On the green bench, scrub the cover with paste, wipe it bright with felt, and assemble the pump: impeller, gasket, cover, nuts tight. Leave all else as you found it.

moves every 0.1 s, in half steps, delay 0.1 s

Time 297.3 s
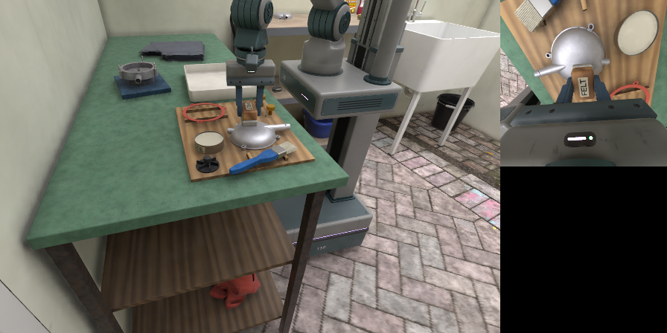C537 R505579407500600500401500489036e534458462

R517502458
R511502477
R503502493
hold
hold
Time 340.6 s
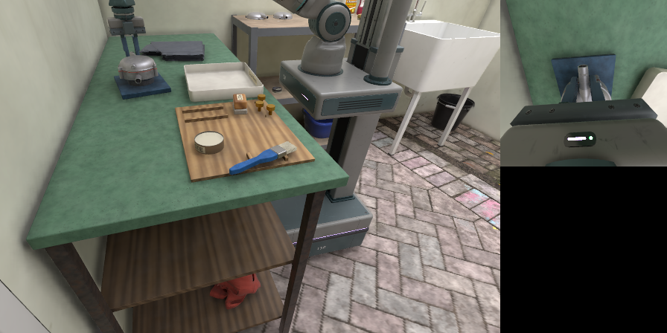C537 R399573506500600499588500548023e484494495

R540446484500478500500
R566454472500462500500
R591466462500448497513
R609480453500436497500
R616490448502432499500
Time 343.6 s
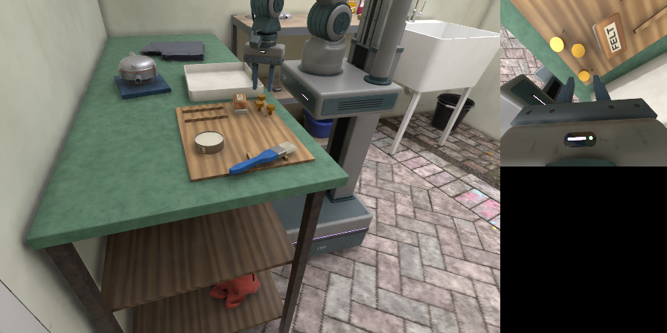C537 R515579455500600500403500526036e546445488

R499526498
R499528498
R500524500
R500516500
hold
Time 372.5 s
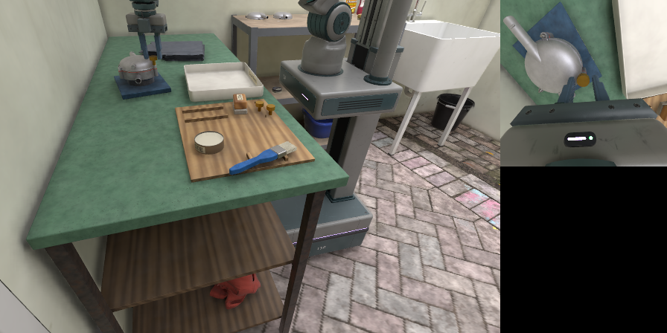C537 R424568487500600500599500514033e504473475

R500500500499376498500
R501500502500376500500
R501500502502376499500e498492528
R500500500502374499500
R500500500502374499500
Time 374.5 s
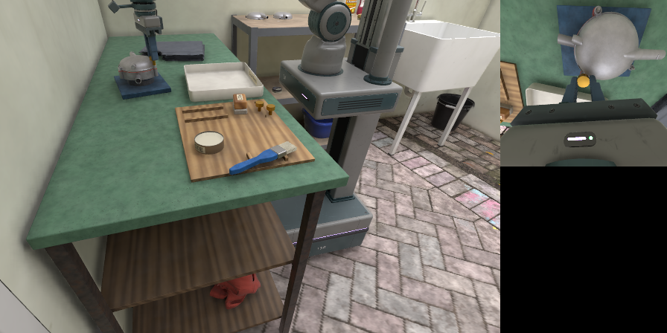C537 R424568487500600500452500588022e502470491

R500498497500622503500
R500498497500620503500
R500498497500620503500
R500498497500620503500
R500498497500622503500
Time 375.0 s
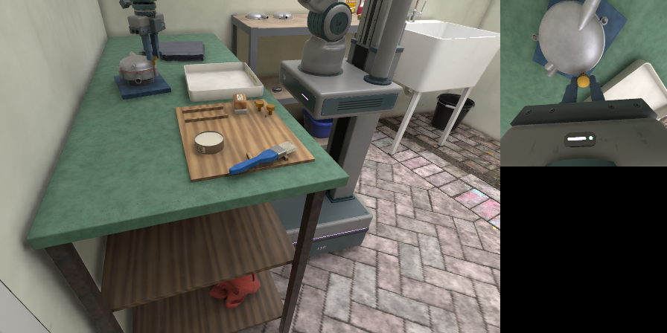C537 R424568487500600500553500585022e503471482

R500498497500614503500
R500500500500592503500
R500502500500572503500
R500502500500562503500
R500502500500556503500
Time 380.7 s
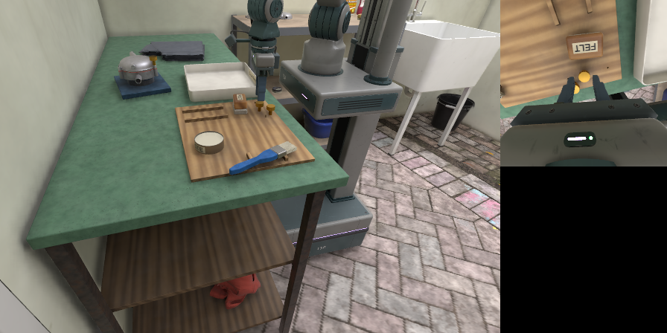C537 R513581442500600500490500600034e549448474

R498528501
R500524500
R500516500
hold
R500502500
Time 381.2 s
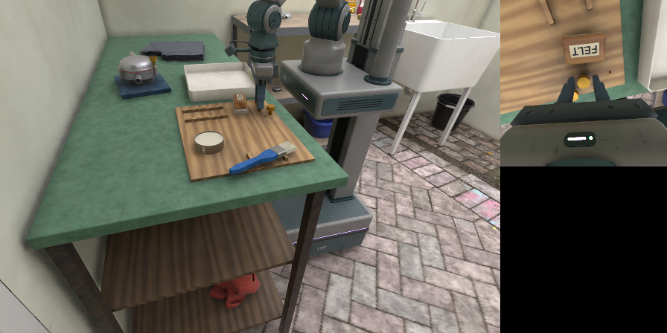C537 R512586442500600501490499599034e545451469

R501500502500500500466
hold
hold
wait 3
R500492500
R500480500
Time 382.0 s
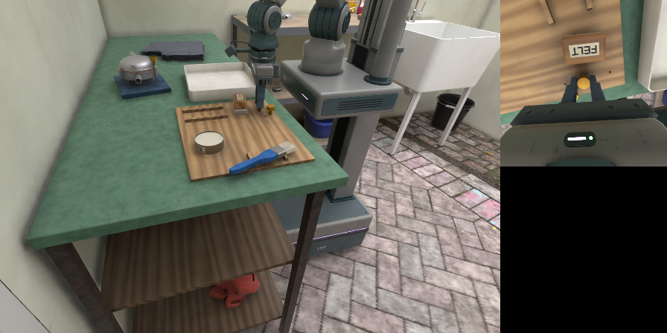C537 R513587442500600501490499599023e545451469

R497462502500498500500
R494450505500494500500
R479442512500484500500
R462440523500472500500
R441448538500454500500
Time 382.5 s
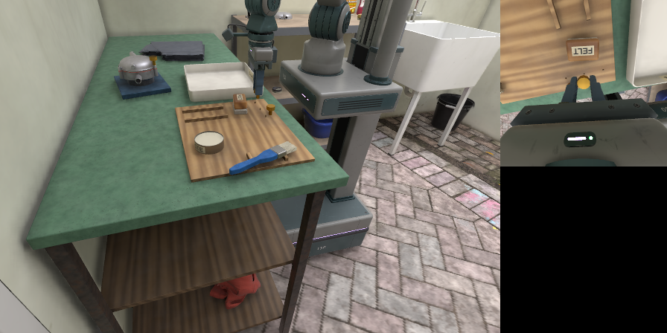C537 R510575444500600501482499598023e550447477

R425460549500440500500
R412468556502430499500
R409472558502428499500
R407476560501426502500
R407476560501424502500
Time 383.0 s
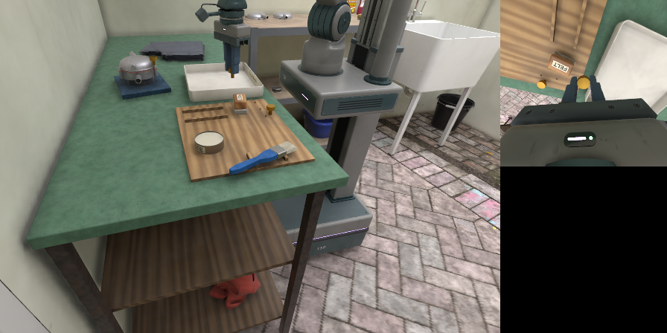C537 R489566457500600500433500574023e546446485

R407476560501424502500
R407476560501426502500
R409476558500426500500
R409476558502424499500e453518510
R407476560503424500500
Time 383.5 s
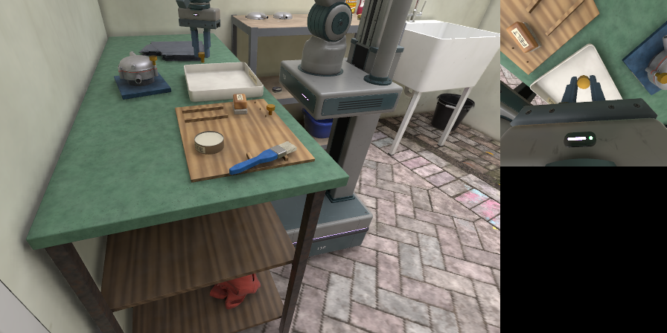C537 R465559472500600500401500516023e535449489

R409478558501424502500
R409480558500426500500
R409484558500426500500
R409490558500426500500
R409494558500424500500
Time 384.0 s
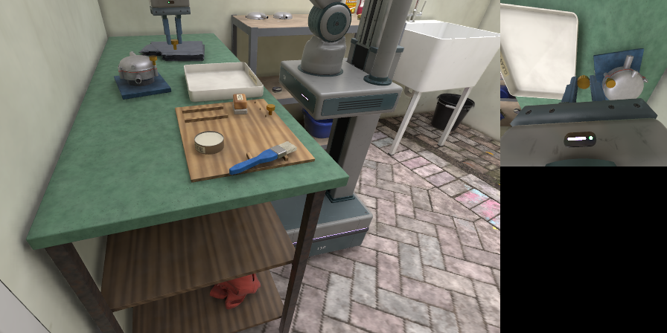C537 R441554486500600500412500452023e521455494

R409500558500424500500
R408504557501426502500
R412512556501430502500
R419518551500434500500
R436528541500446500500
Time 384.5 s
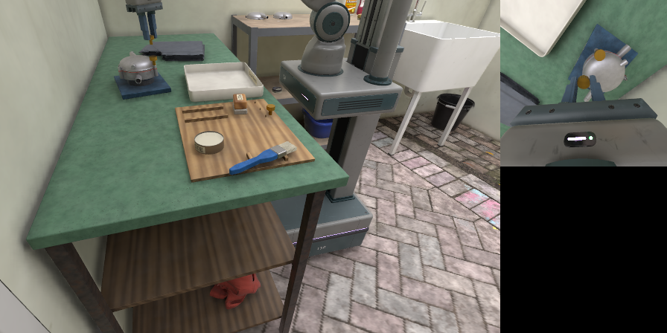C537 R418555501500600500460500409023e503468504

R452532530500460500500
R473528514501478502500
R487520507501490502500
hold
R502502499
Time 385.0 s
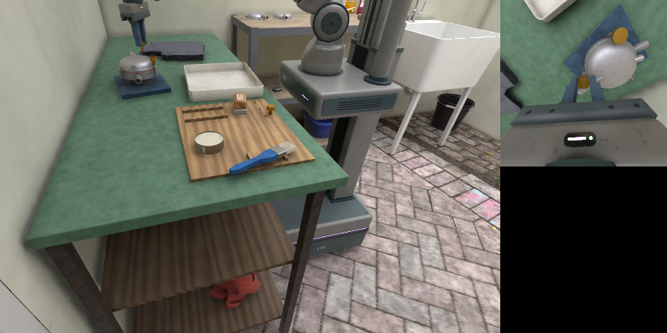C537 R409562507500600500484500401023e493479509

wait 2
R500500500
R498502501
R496506501
R496510501
R494510499
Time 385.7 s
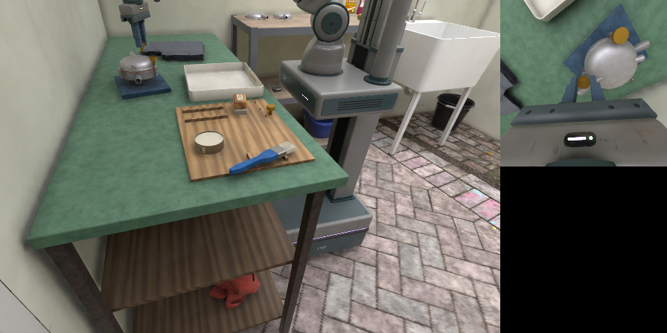C537 R409563507500600500484500401023e493480509

R494510499
R494508499
R497508500498500501500
R500508500
R501510502
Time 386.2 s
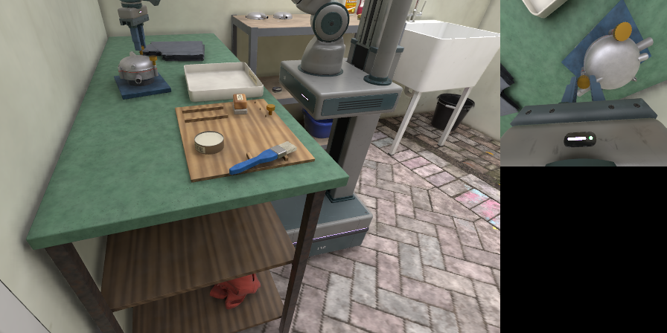C537 R407565507500600500484500401023e492481509

R500510500
R500512500
R500510500
hold
R500500500
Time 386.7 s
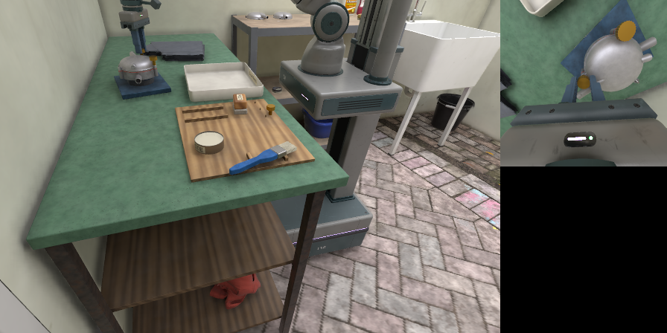C537 R407568507500600499484499401023e491482509

hold
hold
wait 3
R502500499500548500500
R502498499502598499500
R502498499502624499500
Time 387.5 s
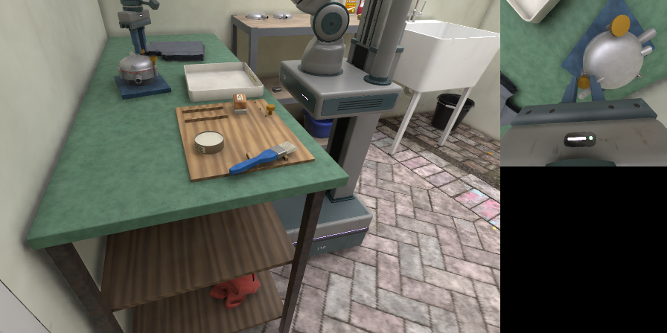C537 R407568507500600499463499407023e491482509

R502498499500626500500
R502498499500626500500
R503498500500626500500
R503496500501626502500
R503496500501626502500e500502463
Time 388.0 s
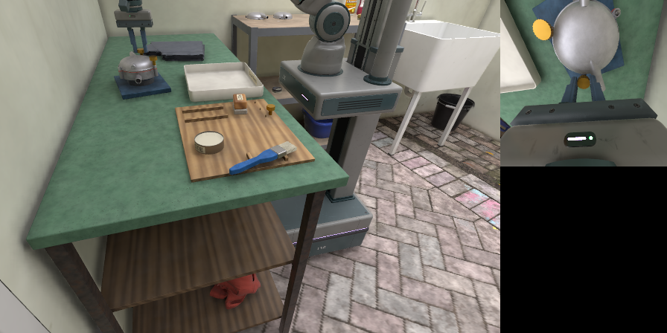C537 R407568507500600500400500493023e491482502

R503496500500626503500
R504496499500626503500
R504496499500626503500
R504496499501626502500
R506494498501626502500
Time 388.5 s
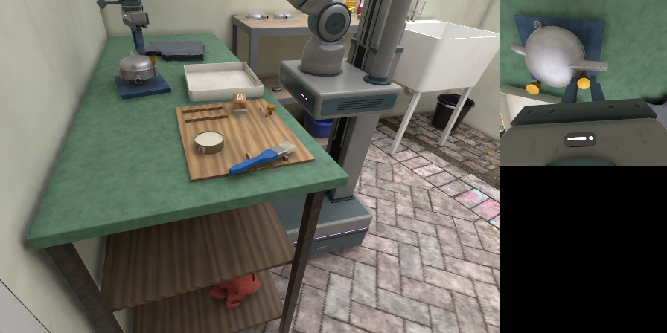C537 R407568507501600499450501587023e490484494

R506494498502626503500
R506494498502626503500e502506462
R505494496501626502500
R506494495501626502500
R506492495501626502500
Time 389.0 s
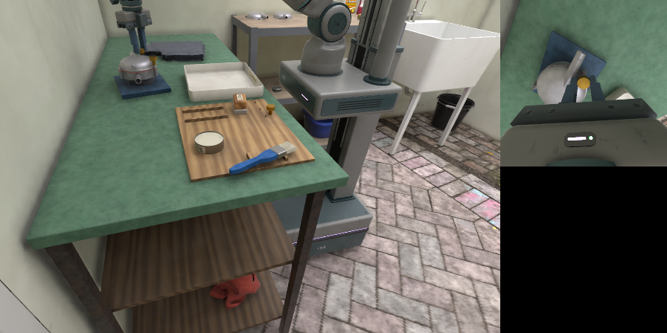C537 R407568507500600500557500582023e490486487

R505492494501626502500
R505492494498624501500
R504490492500624503500e499514468
R504490492500626503500e499516468
R504488492500626503500e501514470
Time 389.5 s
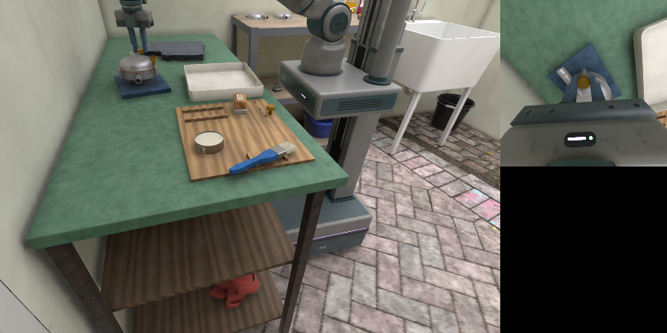C537 R407568508501600500599499485023e489490481

R501488492501626504500e500512473
R501488492501624504500e501512474
R501488492501616504500e502512476
R501486492501576504500
hold
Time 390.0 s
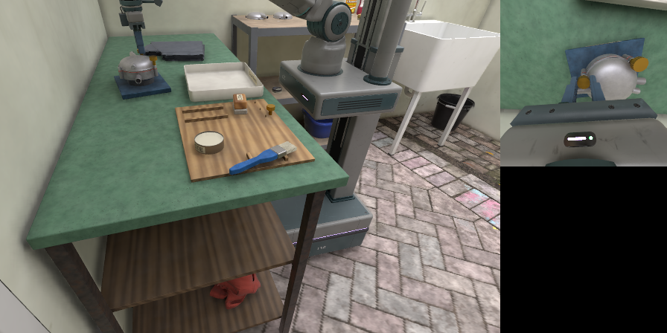C537 R407569508502600499534499406023e488495475

hold
hold
R503498498500500500500
hold
hold
hold
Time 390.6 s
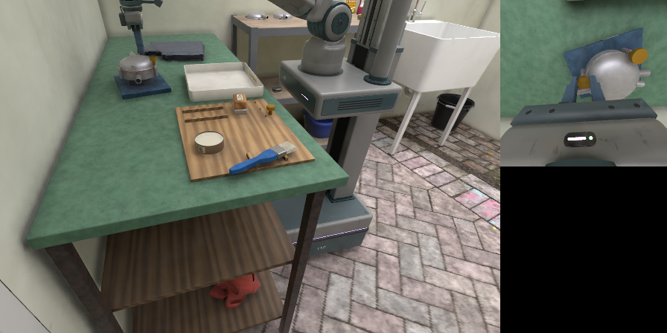C537 R407569508502600499528499404023e488496475

R502498499500500500500
hold
hold
hold
R500498500500500500500
hold
hold
hold
R500500500500500500510
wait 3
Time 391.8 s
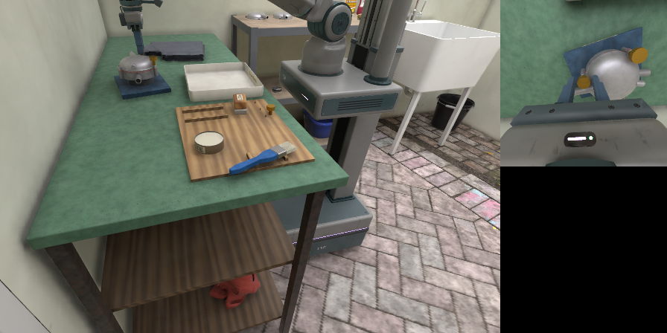C537 R407568508502600499527499404033e487496475

R501500502501492502500
R502498499502450503500e510474510
R501494494501404502500
R499492496500380500500
R499498496502376499500
R499500498502374499500
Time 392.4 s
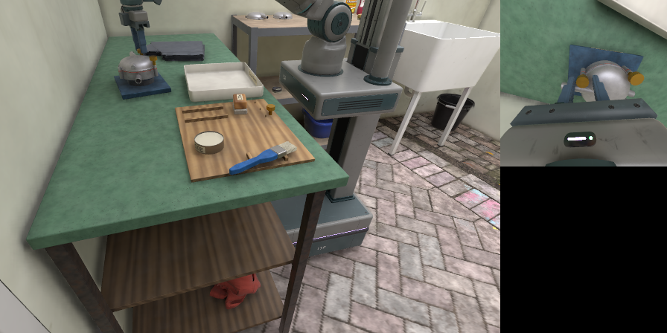C537 R407568507500600500574500432033e489491478

R500500500502374499500
R501500502500374497500
R500500500500374497500
R500500500499374498500
R500500500499374498500
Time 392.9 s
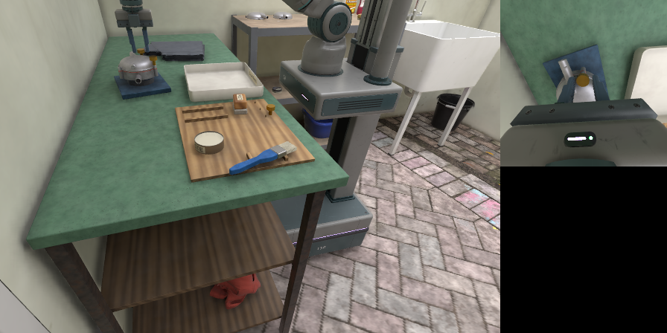C537 R407568507500600501593500537033e490487485

R501500502502374499500e501490522
R500500500502376499500
R500500500500376497500
R501500502500374497500
R501500502500374500500
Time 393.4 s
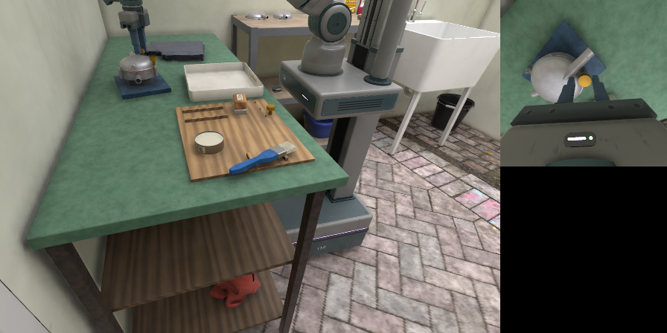C537 R407568506500600500507500600033e491484492

R500500500500374500500
R500500500500374497500
R500502500500374497500
R500500500502374499500
R501498502500374500500e501496522
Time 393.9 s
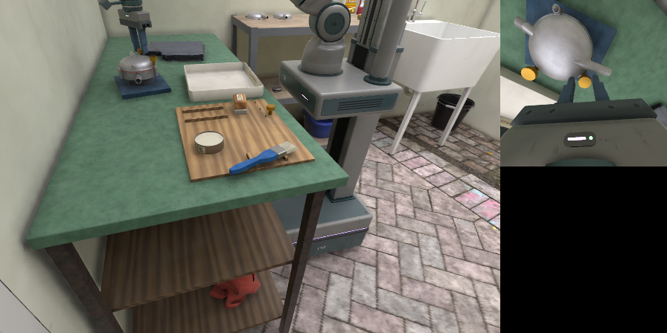C537 R407568507500600500413501550033e491482500

R501500502499376498500
R500502500500376497500
R500502500502374499500
R500500500500374500500
R500500500499374498500
